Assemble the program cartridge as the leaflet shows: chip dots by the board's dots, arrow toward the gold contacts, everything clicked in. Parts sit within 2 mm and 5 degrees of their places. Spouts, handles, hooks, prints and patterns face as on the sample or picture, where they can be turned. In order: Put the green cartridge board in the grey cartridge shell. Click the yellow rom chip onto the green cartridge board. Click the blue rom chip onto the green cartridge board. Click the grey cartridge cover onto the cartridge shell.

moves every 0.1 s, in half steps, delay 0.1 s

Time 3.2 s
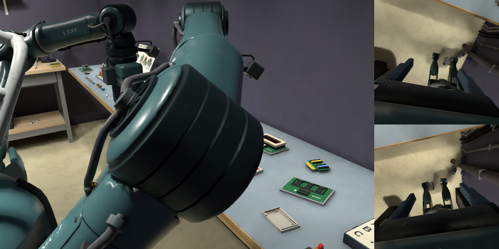C520 R506559377501600501550500413110e499520302 L465558431501600500550500413110e395521454

R500456500e500458500 L500456500e500456500
R500456500e500458500 L500458500e500458500
R500458500e500458500 L500458500e500458500
R500460500e500458500 L500460500e500458500
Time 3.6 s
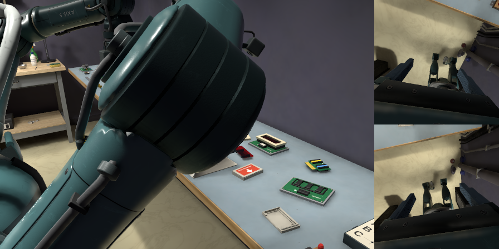C520 R506550377501600501550500413110e499511302 L465549431501600500550500413110e395512454

R500458500e500458500 L500458500e500458500
R500458500e500458500 L500458500e500458500
R500458500e500458500 L500458500e500458500
R500458500e500458500 L500458500e500458500
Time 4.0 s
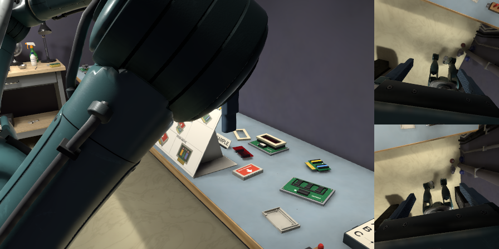C520 R506541377501600501550500413110e498502302 L465540431501600500550500413110e395503454

R500458500e500458500 L500458500e500458500
R500458500e500458500 L500458500e500458500
R500460500e500458500 L500460500e500458500
R500462500e501458498 L500462500e499458502
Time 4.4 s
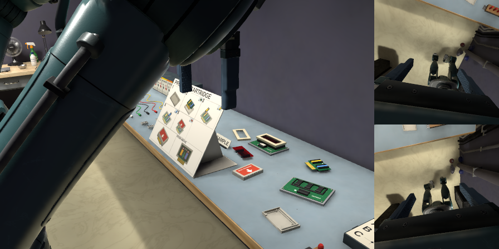C520 R506532377501600501550500413110e498493302 L465531431501600500550500413110e395495454

R500468500e503458497 L500468500e499460504
R500478500e503468497 L500478500e499470504
R500488500 L500488500e499484502
hold
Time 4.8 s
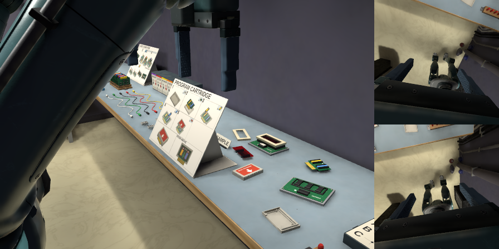C520 R506527377501600501550500413110e499485302 L465525431501600500550500413110e395487455

hold
hold
B502502501
B505505502
B508508502
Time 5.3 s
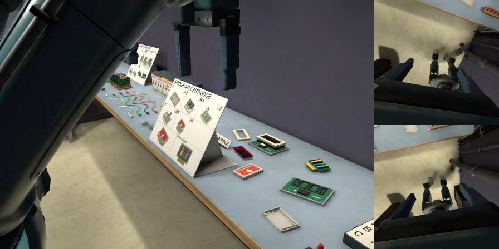C520 R506526377501600501550500413110e499484302 L465525431501600500550500413110e395486455

B511510503
B514513504
B517516506
B519520507
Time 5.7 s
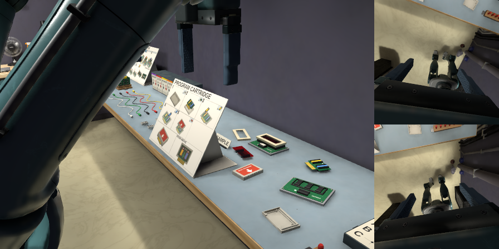C520 R508526385501600501551500414110e501484309 L466525438501600500551500414110e396486460

B522522507
B525524508
B527527509
B529529510
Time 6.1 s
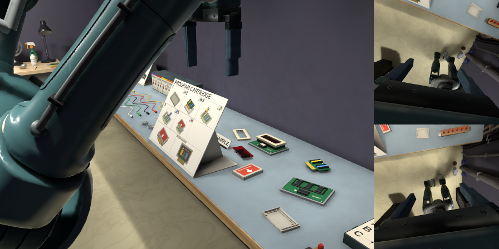C520 R511526400501600501553500415110e505484323 L467525453501600500553500415110e397486472

B532531510
B534533511
B535535511
B537537512
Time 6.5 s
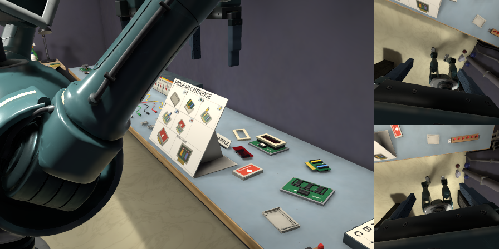C520 R514526421501600501555500417110e510484343 L469525473501600500555500417110e398486489

B538538512
B540539513
B540540513
B542541514
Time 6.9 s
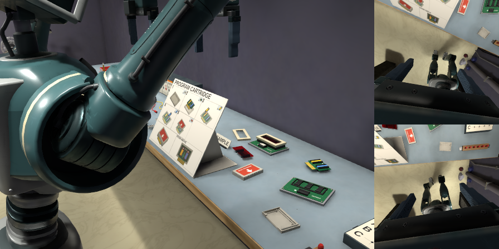C520 R517526447501600501558500419110e516484368 L470525497501600500558500419110e398486510

B542542514
B542542514
B542542514
B543542514
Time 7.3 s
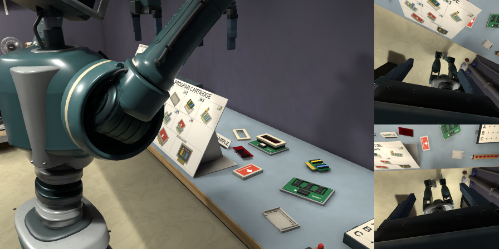C520 R519526475500600501562500421110e521484397 L470525523501600500562500421110e398486534

B543542514
B542542514
B541541513
B540540513
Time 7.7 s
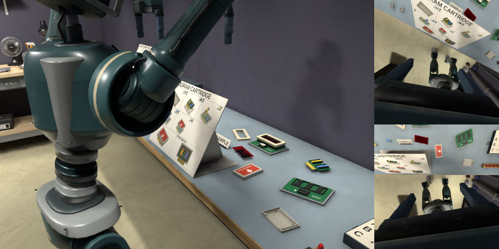C520 R520526504500600501565500424110e526484425 L469525550501600500565499424110e397486557

B539539513
B538538513
B537536512
B535534511
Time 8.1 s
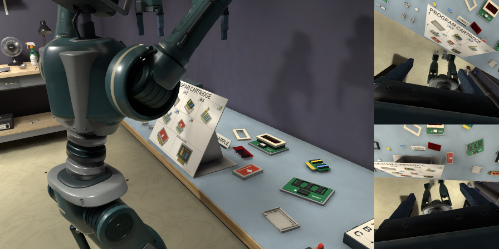C520 R520526530500600501567500426110e528484452 L467525574501600500567499426110e395486579

B533532510
B530530510
B528528509
B526526509
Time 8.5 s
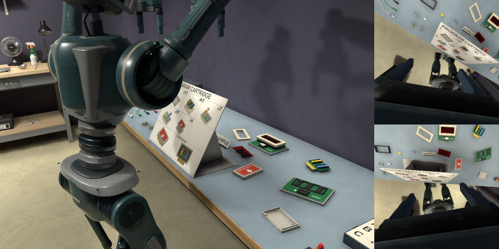C520 R519526551500600501570500428110e530484474 L465525594501600500570499428110e392486597

B524524508
B521521507
B518518506
B516515505
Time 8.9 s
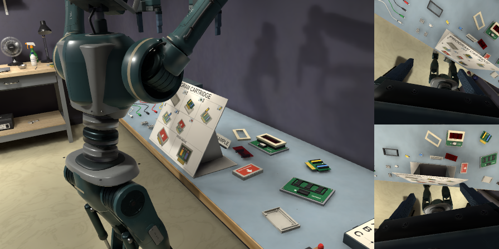C520 R518526567500600501571500430110e531484491 L463525608501600500571499430110e390486611

B513512504
B510509503
B506506502
B503504501
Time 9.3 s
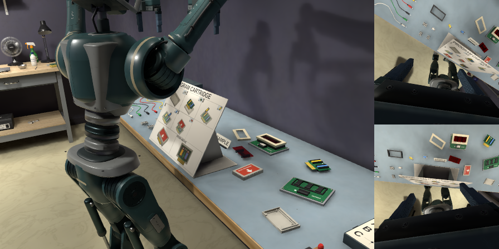C520 R517526575500600501572500431110e531484500 L462525615501600500572499431110e389486618

hold
hold
hold
hold
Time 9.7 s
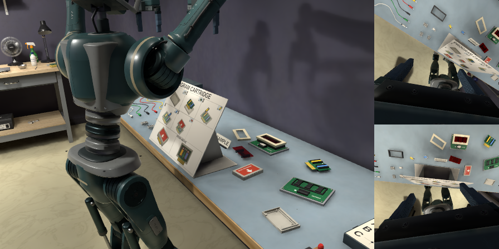C520 R517526575500600501572500431110e531484501 L462525616501600500572499431110e389486619

hold
hold
B501502501
B505509504
B510518507
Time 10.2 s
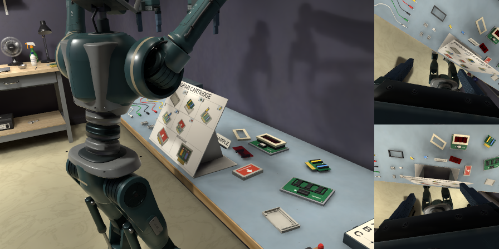C520 R517526576500600501572500431110e531484502 L462525616501600500572500431110e389486619

B513524510
B514526511
B512522510
B508515506
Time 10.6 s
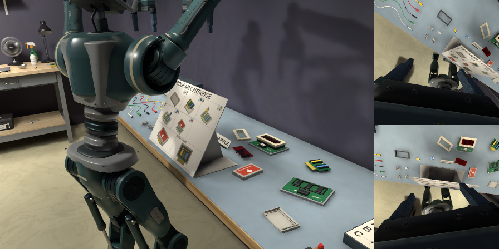C520 R512526589500600501574500433110e528484513 L455525628501600500574499433110e383486627

hold
hold
hold
hold
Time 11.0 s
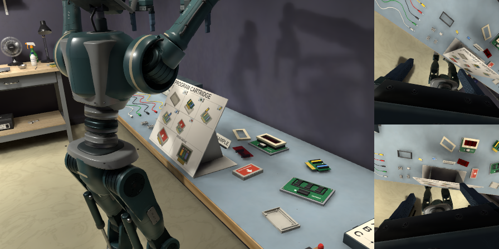C520 R510526592500600501575500433110e527484519 L454525630501600500575499433110e380486631

hold
hold
hold
hold
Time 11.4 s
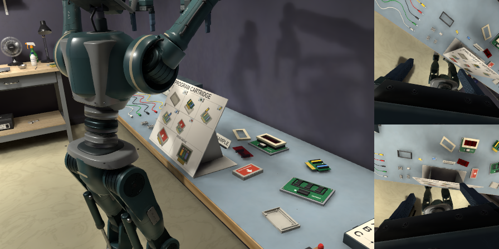C520 R510526592500600501575500433110e527484519 L454525630501600500575500433110e380486631

hold
hold
E488503
E463509
E429517
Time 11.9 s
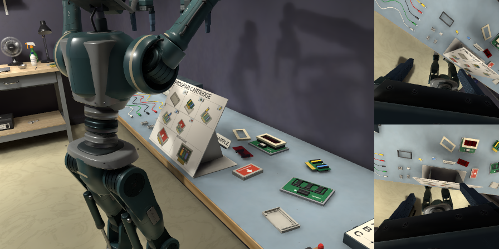C520 R510526592500600501575500433110e527484519 L454525630501600500575500433110e380486631

E396526
E370532
E355536
E354536
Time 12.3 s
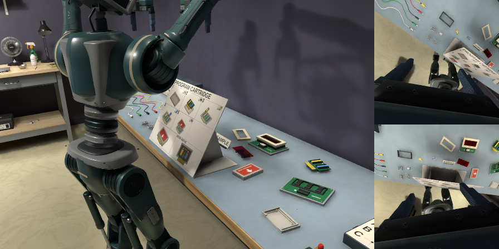C520 R510526592500600501575500433110e527484519 L454525630501600500575500433110e380486631

E367533
E392526
E427517
hold
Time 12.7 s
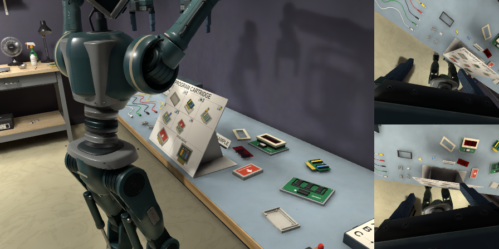C520 R510526592500600501575500433110e527484519 L454525630501600500575500433110e380486631

hold
hold
hold
hold
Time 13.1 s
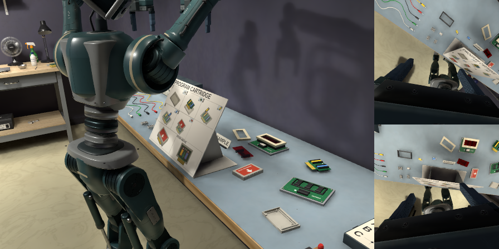C520 R510526592500600501575500433110e527484519 L454525630501600500575500433110e380486631

hold
R502502500500500500460
R510508494500500500460
R521520485500502500460
R541538472500506500460
R562554461500514500465
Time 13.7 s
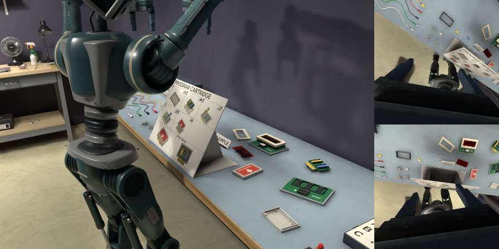C520 R513529590501600501574500433087e528485517 L454525631501600500575499433110e380486631

R578568453500526500500e540532444
R588576448500534500500e538534440
R590578448500540500500e536538440
R590578448500542502500e534542445
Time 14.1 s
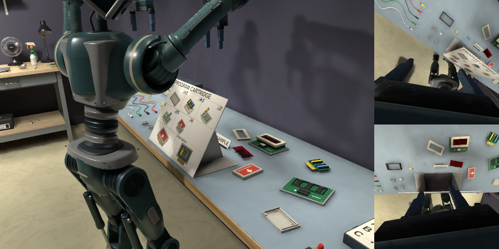C520 R530543580501600501559500420057e536492506 L454525630501600500575499433110e380486631

R588578448498546500500e536554446
R588578446498548500500e538566448
R588578446498550500500e536574450
R586576448500550500500e530574453
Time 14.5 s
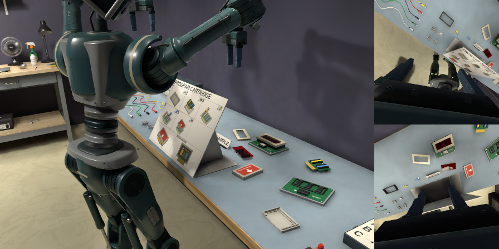C520 R549559569500600500530500404057e544503495 L454525630501600500575499433110e380486631

R586576446500552498500e522568455
R584576446500554498500e516566457
R584576446500556500500e510558464
R582576444498556500500
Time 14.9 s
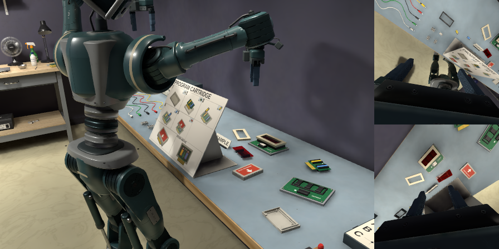C520 R567575558500600500492500400057e549518485 L454525630501600500575499433110e380486631

R582576445498556498500
R580576445500556498500e503546476
R578578445500556500500
R576578443500558500500
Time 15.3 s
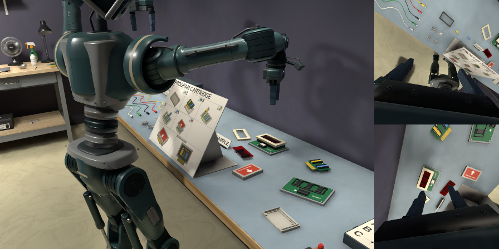C520 R584591546500600500453500412057e550527479 L454525631501600500575499433110e380486631

R576578443500558498500
R574580443500558498500
R572582443500558498500
R568584445500558500500
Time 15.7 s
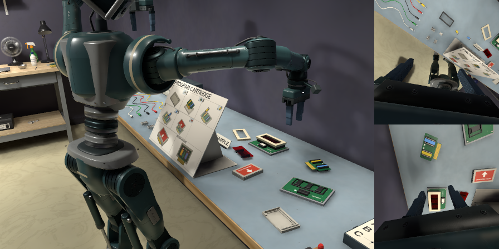C520 R599608534500600500421500439057e551534479 L454525630501600500575500433110e380486631

R564588447500556500500
R558588452500552498500
R544584462500544498500
R531572475500534498500
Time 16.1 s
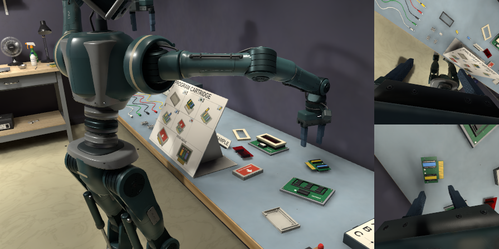C520 R612627523500600500403500474057e553542485 L454525630501600500575500433110e380486631

R515554487500518498500
R506534496
R502516500
R500506502500500500500
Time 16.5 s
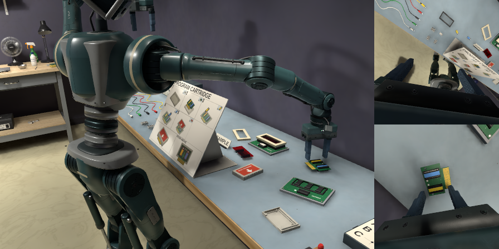C520 R615637521500600500401500486057e554549490 L454525630501600500575500433110e380486631

R500500502
hold
hold
hold
R502504500
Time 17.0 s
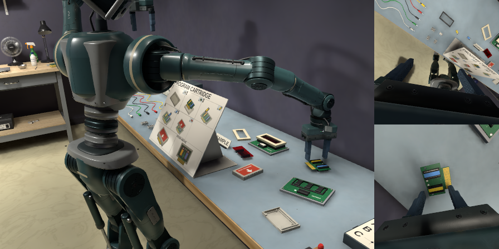C520 R615637521500600500401500486057e554549491 L454525630501600500575500433110e380486631

R502510498
R502514498
R502514498
hold
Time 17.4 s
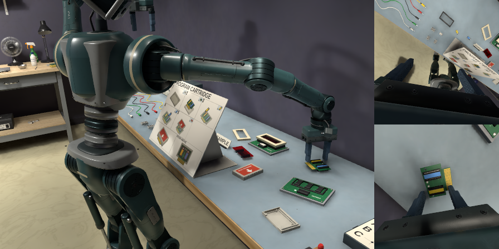C520 R615639520500600500401500486057e554550492 L454525630501600500575500433110e381486631

hold
hold
R500500500500500500460
R500500500500500500460
R500500500500500500460
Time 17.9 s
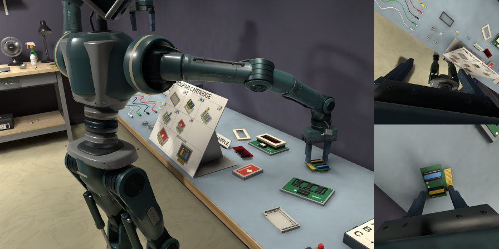C520 R615640520500600500401500486052e554551492 L454525630501600500575500433110e381486631

R500500500500500500460
R500500500500502500490
R500500500500502500490
R500500500500500500490
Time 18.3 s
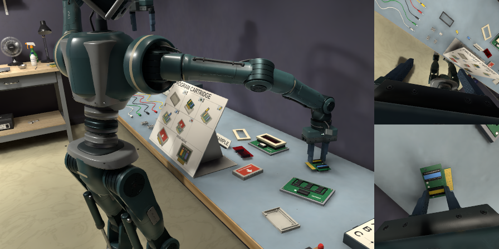C520 R615640520500600500401500486038e554551492 L454525630501600500575500433110e381486631

hold
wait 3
R500486498
R498470494
R487448475500498500500
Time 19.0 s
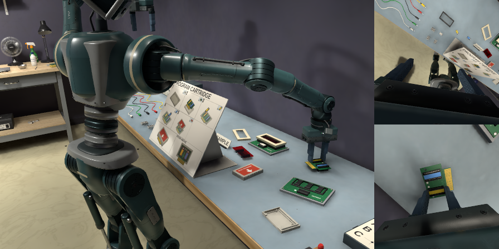C520 R615638520500600500401500486038e554551492 L454525630501600500575500433110e380486631

R476434451500496502500
R459436422500494502500
R442452402500494502500
R429470391500492502500
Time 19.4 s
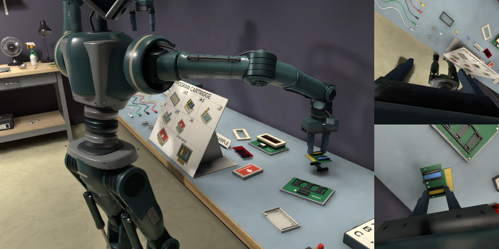C520 R609626508500600500401500483038e550543476 L454525631501600500575500433110e381486631

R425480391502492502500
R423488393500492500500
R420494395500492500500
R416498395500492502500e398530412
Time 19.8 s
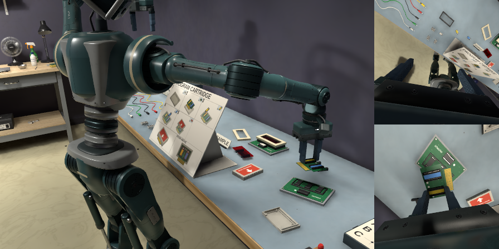C520 R594621485501600500403501478038e535545450 L454525630501600500575500433110e381486631

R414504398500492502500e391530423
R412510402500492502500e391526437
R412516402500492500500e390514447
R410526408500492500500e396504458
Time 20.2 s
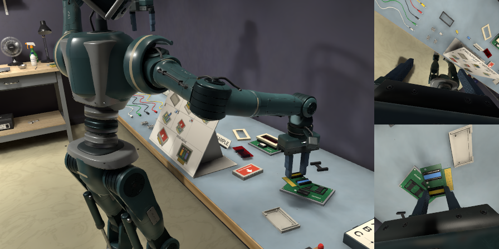C520 R576622464500600500404500472038e513551433 L454525630501600500575500433110e381486631

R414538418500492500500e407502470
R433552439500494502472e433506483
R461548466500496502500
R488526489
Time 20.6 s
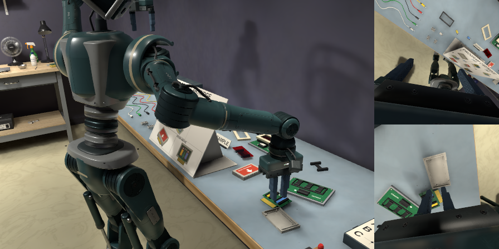C520 R561631448500600500406500467019e493552427 L454525630501600500575500433110e381486631

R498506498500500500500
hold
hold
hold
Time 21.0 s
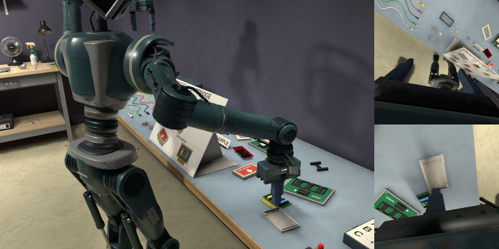C520 R560633447500600500406500467000e492552426 L454525630501600500575500433110e380486631

R502488508500498500500
R503478522500494500540
R508482558500488500540
R514498587500482500540e547504512
R516522593500480500540
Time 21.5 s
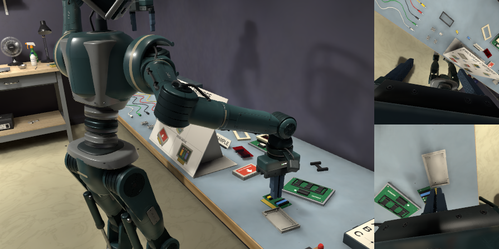C520 R561630453500600500407500463008e494551427 L454525630501600500575500433110e380486631

R513540576500484500539
R508544544500490500500
R503534518
R500520502
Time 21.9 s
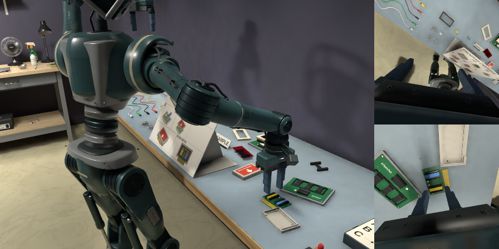C520 R564636469500600500412500452044e506552430 L454525631501600500575500433110e380486631

hold
R500500500
hold
hold
R500506500
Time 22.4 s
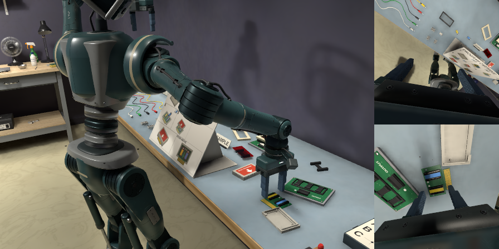C520 R564639469500600500412500452056e507552431 L454525630501600500575500433110e380486631

R500512502
R500514504
R500514502e502508502
hold
